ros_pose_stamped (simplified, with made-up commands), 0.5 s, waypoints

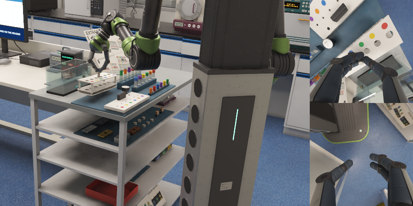R 151 -223 713, 0 0 -100, 100 0 0, 39, tips 0 -29 145, 12 28 147, -12 28 147. L 475 343 1000, 0 0 -100, -3 100 0, 1, tips 0 11 145, 12 -2 144, -12 -11 147. Base. Camera -1176 649 1435, 89 -32 -33, -31 -95 7
right_pose: {position: {x: 0.1514, y: -0.2226, z: 0.7132}, orientation: {x: 0.707, y: 0.708, z: -0.001, w: 0.000}}
right_gripper: {position: 0.0395}
right_thumb: {thumb_x: 0.0000, thumb_y: -0.0289, thumb_z: 0.1452}
right_index: {index_x: 0.0115, index_y: 0.0276, index_z: 0.1467}
right_middle: {middle_x: -0.0115, middle_y: 0.0276, middle_z: 0.1467}
left_pose: {position: {x: 0.4746, y: 0.3426, z: 1.0002}, orientation: {x: 0.017, y: -1.000, z: 0.000, w: 0.000}}
left_gripper: {position: 0.0010}
left_thumb: {thumb_x: 0.0000, thumb_y: 0.0113, thumb_z: 0.1447}
left_index: {index_x: 0.0115, index_y: -0.0024, index_z: 0.1442}
left_middle: {middle_x: -0.0115, middle_y: -0.0112, middle_z: 0.1471}
base: {forward: 0.0000, left: 0.0000, turn_left: 0.000}

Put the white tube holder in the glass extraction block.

right_pose: {position: {x: 0.1514, y: -0.2227, z: 0.7132}, orientation: {x: 0.707, y: 0.708, z: -0.001, w: 0.001}}
right_gripper: {position: 0.0396}
right_thumb: {thumb_x: 0.0000, thumb_y: -0.0287, thumb_z: 0.1455}
left_pose: {position: {x: 0.4976, y: 0.3606, z: 1.0772}, orientation: {x: 0.017, y: -1.000, z: 0.005, w: 0.000}}
left_gripper: {position: 0.0000}
left_thumb: {thumb_x: 0.0000, thumb_y: 0.0041, thumb_z: 0.1420}
left_index: {index_x: 0.0115, index_y: -0.0019, index_z: 0.1439}
left_middle: {middle_x: -0.0115, middle_y: 0.0000, middle_z: 0.1429}
base: {forward: 0.0001, left: 0.0000, turn_left: 0.000}
